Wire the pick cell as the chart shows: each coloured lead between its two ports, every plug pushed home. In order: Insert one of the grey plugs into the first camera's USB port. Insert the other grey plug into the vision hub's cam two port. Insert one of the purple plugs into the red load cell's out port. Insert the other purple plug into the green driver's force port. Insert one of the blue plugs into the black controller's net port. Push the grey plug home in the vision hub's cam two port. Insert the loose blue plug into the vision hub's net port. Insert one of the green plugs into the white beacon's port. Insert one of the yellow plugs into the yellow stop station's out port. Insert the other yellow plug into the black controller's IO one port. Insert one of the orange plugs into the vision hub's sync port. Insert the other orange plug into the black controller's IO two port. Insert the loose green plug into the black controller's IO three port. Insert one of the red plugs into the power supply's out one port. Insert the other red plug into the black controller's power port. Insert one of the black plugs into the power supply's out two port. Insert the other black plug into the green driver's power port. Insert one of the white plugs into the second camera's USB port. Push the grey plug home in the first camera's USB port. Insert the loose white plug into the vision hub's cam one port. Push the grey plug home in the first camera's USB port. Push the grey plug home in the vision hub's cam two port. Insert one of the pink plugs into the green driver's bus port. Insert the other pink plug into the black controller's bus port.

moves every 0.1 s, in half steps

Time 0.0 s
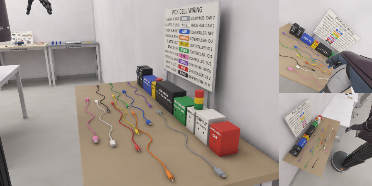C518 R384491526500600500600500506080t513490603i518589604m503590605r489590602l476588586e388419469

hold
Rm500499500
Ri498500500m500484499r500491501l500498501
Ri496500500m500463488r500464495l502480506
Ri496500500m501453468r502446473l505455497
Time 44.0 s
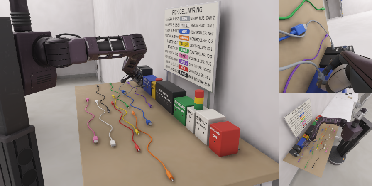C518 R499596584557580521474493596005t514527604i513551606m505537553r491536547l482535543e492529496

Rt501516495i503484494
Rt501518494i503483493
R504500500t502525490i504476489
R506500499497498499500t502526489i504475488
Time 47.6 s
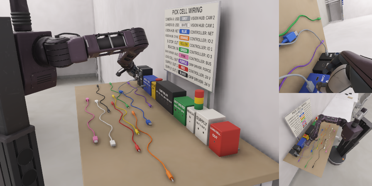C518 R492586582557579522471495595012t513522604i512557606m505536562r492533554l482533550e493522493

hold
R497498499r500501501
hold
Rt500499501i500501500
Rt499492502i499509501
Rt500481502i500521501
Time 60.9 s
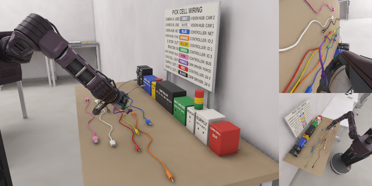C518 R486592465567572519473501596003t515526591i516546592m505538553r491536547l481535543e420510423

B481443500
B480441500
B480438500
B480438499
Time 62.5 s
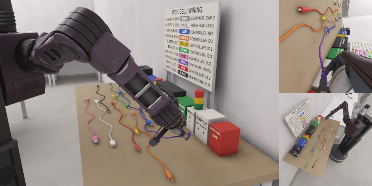C518 R531591413567572519473500596003t515526591i516546592m505538553r491536547l481535543e467510369

hold
hold
hold
hold
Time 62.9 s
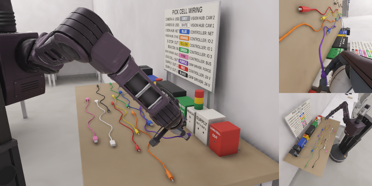C518 R531592413567572519473500596003t515526591i516546592m505538553r491536547l481535543e467510369

hold
hold
hold
hold
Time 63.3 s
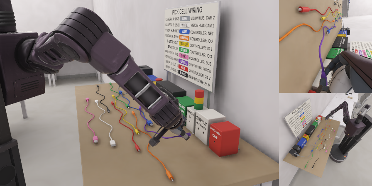C518 R531592413567572519473500596003t515526591i516546592m505538553r491536547l481535543e467510369

hold
hold
hold
hold
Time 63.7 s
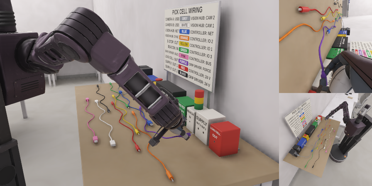C518 R531592413567572519473500596003t515526591i516546592m505538553r491536547l481535543e467510369

hold
hold
hold
hold
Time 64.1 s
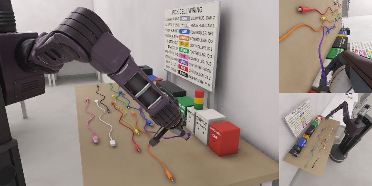C518 R531592413567572519473500596003t515526591i516546592m505538553r491536547l481535543e467510369

hold
hold
hold
hold
hold
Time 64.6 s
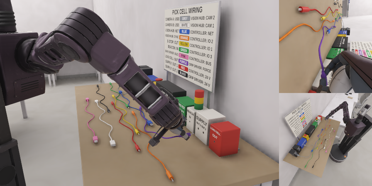C518 R531592413567572519473500596003t515526591i516546592m505538553r491536547l481535543e467510369

R510506498498498501500
R522514495499494503500
R535524491498490505500
R543526489499490507500
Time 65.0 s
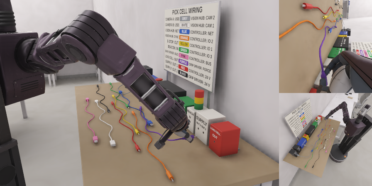C518 R535594412565573521469500595003t515526591i516546592m505538553r491536547l481535543e471512372

R539524489498492505500
R528518494499494503500
R514510498
hold
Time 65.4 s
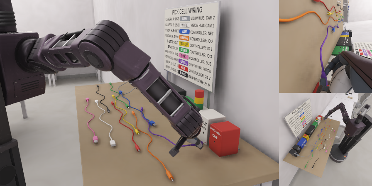C518 R541598410562575523465500594003t515526591i516546592m505538553r491536547l481535543e477516376

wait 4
R499498503
hold
hold
R507500506
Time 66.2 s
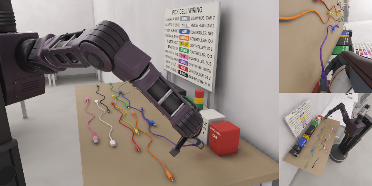C518 R541598410562575523465500594003t515526591i516546592m505538553r491536547l481535543e477516376

R515502509502502499500
R522502510501504497500
R521502508501506497500
R521500508500506496500
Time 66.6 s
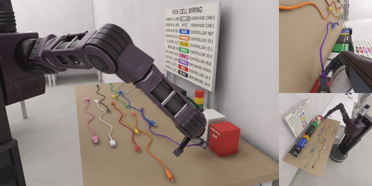C518 R545599411563574522467500595003t515526591i516546592m505538553r491536547l481535543e479518378

R518502510501506497500
R514500507t499505497
R511500504
R506498504499500498500
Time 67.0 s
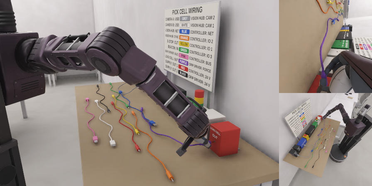C518 R548599412565573521470500595003t515526591i515546592m505538553r491536547l481535543e480519379

R504500505
R504498505
R506498504
hold
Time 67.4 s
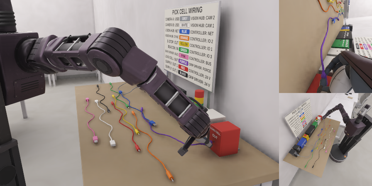C518 R549599413565573521470500595003t514526591i515546592m505538553r491536547l481535543e481520379

Ri502493496
Rt500507497i502492495
Rt500508497i502491495
Rt500509496i500490494
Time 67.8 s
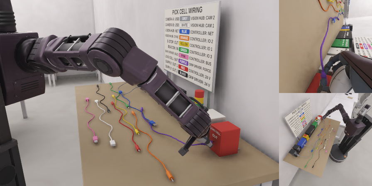C518 R549599412565573521470500595003t514526590i519545592m505538553r491536547l481535543e481520379

Rt501510496i499490494
Rt501511495i497490493
hold
R501500502
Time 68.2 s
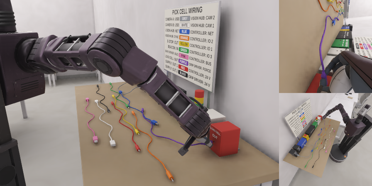C518 R549599413565573521470500595003t514526591i516546592m505538553r491536547l481535543e481520379

hold
R503500501t502514493i503487491
R505498502
R507498501
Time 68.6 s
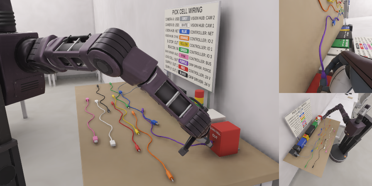C518 R549599413565573521470500595003t514526591i516546592m505538553r491536547l481535543e481520380

R510500502500498500500
R510500502t501514492
R512500501
R509500500
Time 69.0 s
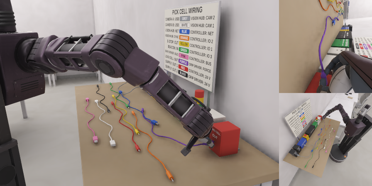C518 R550599413565573522469500595003t515526591i516546592m505538553r491536547l481535543e482521380

hold
hold
hold
R504500500t501516491i504484489
R502500499500502500500t501515492i503486490
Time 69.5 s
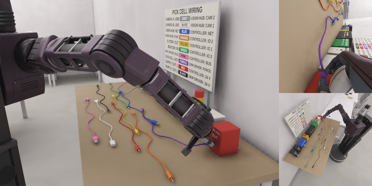C518 R551599413565573522469500595003t515526591i516546592m505538553r491536547l481535543e482521381

Rt500505498i501495497
Rt500499500i500501500
Rt500496500i499503500
Rt500495500i499504500
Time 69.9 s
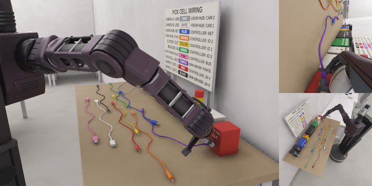C518 R551599412565573521469499595007t515524590i515548592m505538553r491536547l481535543e482521380

hold
R496498502499500503500t500501500i500502500
R491498500495502513500
R484498498492504526500
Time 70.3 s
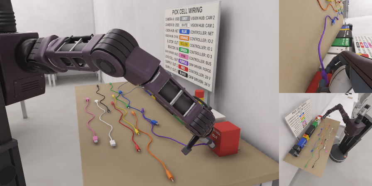C518 R550599412561577520470500595008t515523591i515551592m505538553r491536547l481535543e482521381

R479500496489504534500t500502500i500503500m500499504r500499503l501498502
R479500496489504534500m500500505
R487500499493502523500m500499506r500499506l500498505
R492500501m500500505r500499504l500499504
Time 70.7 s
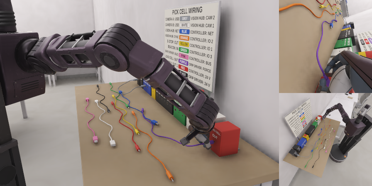C518 R547599411546587514472500596008t515525591i515554592m505537558r491535551l482533546e484518383

R496500502499500503500t499501500m500500504r500500502
Rt499505500i500495500m500500503r500499503l501500503
hold
Ri500495500
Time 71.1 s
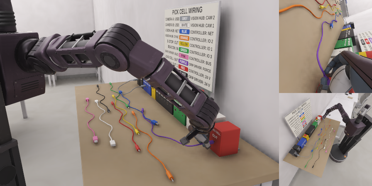C518 R546600411546588513472500596002t514529591i515550592m505536562r492534555l482533550e484518383

Rr500500501
Rt500502500
Rt500498499i500499499
Rt501502498i501495497r500500499l500500499
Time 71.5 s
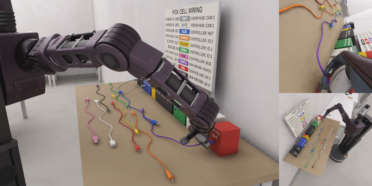C518 R547600411546588513472500596000t514529590i515548592m505536562r492534555l482533550e484518383

R503498503t500499500i500499500r500500501l500499500
R507500506t501505498i501496498m500500499r500500499l500500499
R510500507t501508497i501493497m500500497r500500498l500500498
R509500505t501510496i502491495l501500498
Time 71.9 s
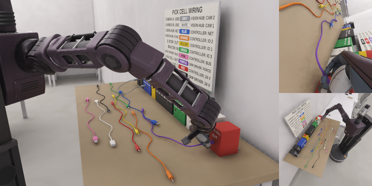C518 R548600411546588514472500596000t516530590i516546591m505536560r492534554l482533549e485519384

R511500504i502492496m500500497r500500498l501501498
R513500505t500508496m500500497r500500498l501501498
R514500507t499506497i499494497r500500498
R517500508t498505498i498495498m500500497r500500498l500500498
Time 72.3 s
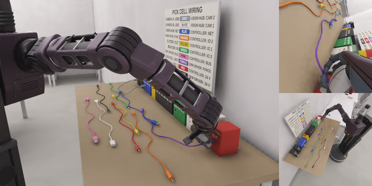C518 R548600411546588514472500596000t517531590i518546591m505537557r492534551l483533546e485520385

R519500509t498504498i498496498r500500498l500500498
R521500508m500500498r500500498
Rt499504499m500501498r500501498l500501498
Rt499506498i500495498
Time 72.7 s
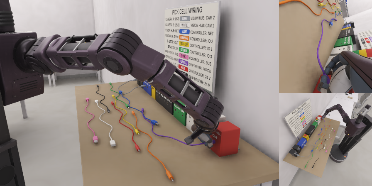C518 R549600412546588514472500596000t516531589i516546590m505537554r492534549l482534544e486521386

Rt500509497i501492497
Rt500510496i501491496r500501499l500501499
Rm500500499
R511498504
R501496502r500501499
R496496502t500508497i501493497m500500501r500501500
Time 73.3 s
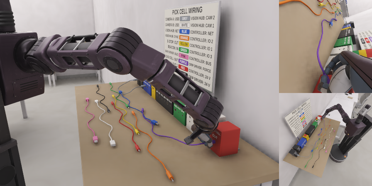C518 R549600412546588514472500596000t516531590i516546591m505537553r492536547l482535543e486520385

Rt499502499i500499499m500499504r500500502l501499503
Rt499496500i499506500m500500505r500499503l501498506
R499496503t499493501i499508501m500499507r500498506l500499504
Rt499492501i499508501m500500506
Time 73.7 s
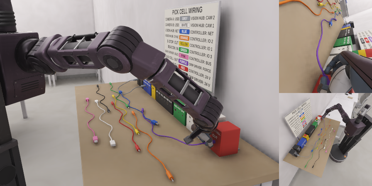C518 R549599412546588514472500596005t515527590i515552591m505536559r492534552l482534548e485519385

Rr500499504l500500501
Rt499498500i499501500
Rt500501500l500500501
R494490501i500499500l500500501
R486476498
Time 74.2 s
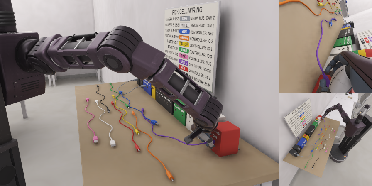C518 R549599412546588513472500596009t515524590i515555592m505537562r492533555l482534549e485519384

R478458495r500500501
R470444492l500500501
R467442491l500499501
R473452493
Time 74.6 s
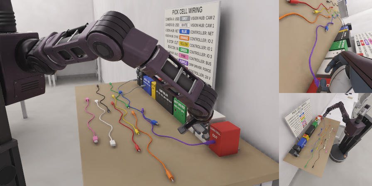C518 R544590410546588513472500596008t515525590i515554592m505537562r492533556l482533550e480510381

R481468497
R491484500
hold
hold
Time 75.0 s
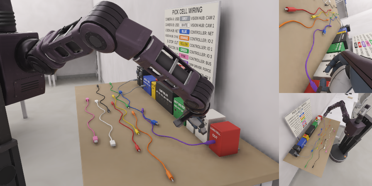C518 R542586409546588513472500596008t515525590i515554592m505537562r492533556l482533550e477507379

hold
B500501500
B503507500
B509518500
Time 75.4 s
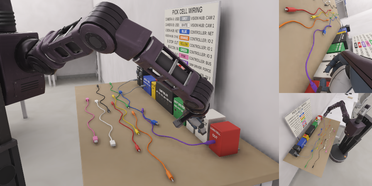C518 R541586410546588514472499596008t515525590i515554592m505537562r492533556l482533550e477507380

B515530500
B521542500
B525551500
B527556500
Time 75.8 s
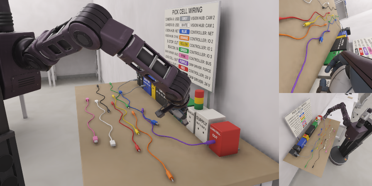C518 R530586428546588513472500596008t515525590i515554592m505537562r492533556l482533550e467506395

B528558500
B527556500
B525551500
B521543500
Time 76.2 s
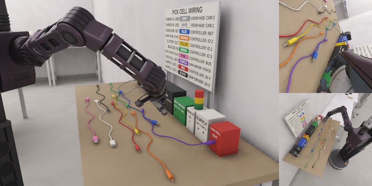C518 R516585448546588513472500596008t515525590i515554592m505537562r492533556l482533550e453507416

B515531500
B509519500
hold
hold
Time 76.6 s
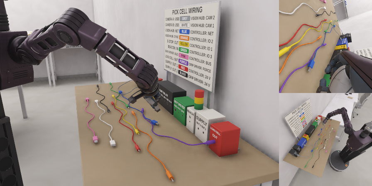C518 R512586455546588513472500596008t515525590i515554592m505537562r492533556l482533550e448507425

hold
hold
hold
hold
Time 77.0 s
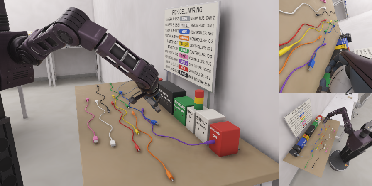C518 R512586454546588513472500596008t515525590i515554592m505537562r492533556l482533550e448507424

hold
hold
R496496515499514507500t500498500i500502500
R492490530498528514500
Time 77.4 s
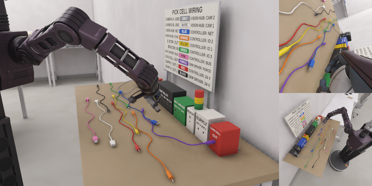C518 R512586455544589511477500597009t515524590i515555592m505537562r492533556l482533550e448506424

R489486544496544521500
R489486553497554528500
R488486556501560530500
R487488559503560531500
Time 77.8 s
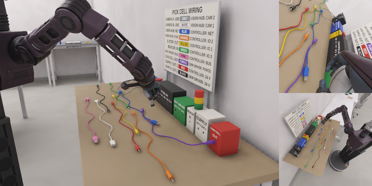C518 R509583464529596497512500599011t515523590i515556592m505537562r492533556l482533550e448498430

R486490557507560530500
R488496556509560529500
R487500554512560527500
R486504552514562527500
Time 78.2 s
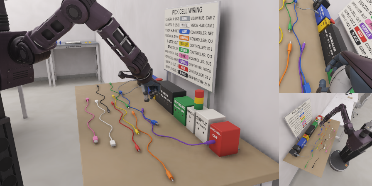C518 R507583474508600495550500587011t515523590i515556592m505537562r492533556l482533550e451491438

R485508550518560525500
R487512550521560521500
R485516550522560521500
R485520550523560518500
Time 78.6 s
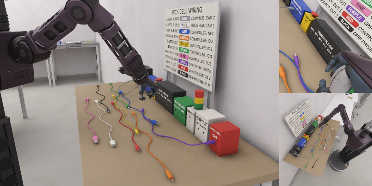C518 R504586484493599509580500560011t515523590i515556592m505537562r492533556l482533550e452492441

R485524549526560515500
R485530549528560514500
R482532548529560511500
R482534548527558507500
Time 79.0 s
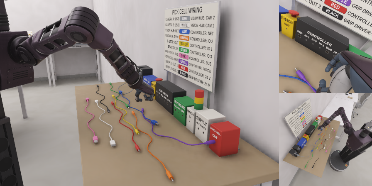C518 R501591494492595530597500523011t515523590i515556592m505537562r492533556l482533550e453506431

R485528544523548503500
R489520534518536501500
R493510519511522500500
R497504508
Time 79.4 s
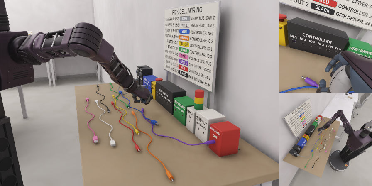C518 R499595499499591541600500502011t515523590i515556592m505537562r492533556l482533550e455517429

hold
hold
hold
R497508512i500499500
R496520526500502500500
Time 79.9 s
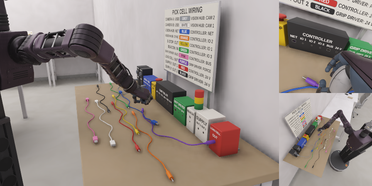C518 R499596501499591541600500502011t515523590i515556592m505537562r492533556l482533550e455517430

R498534538500504500500
R497542543t500501500
R498540538
R497534528
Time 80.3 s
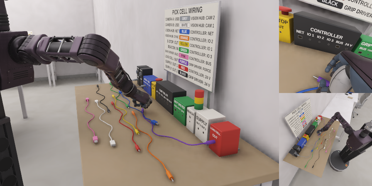C518 R499603508500591541600500500010t515523590i515555592m505537562r492533556l482533550e460525435

R498524516
R499518512
R498516510
R497516508t499498500i499502500
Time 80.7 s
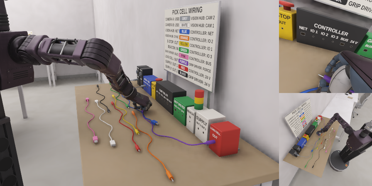C518 R499607510500591541600500500010t515524590i515555592m505537562r492533556l482533550e462529438

hold
R498504501
R498500490
R500500480
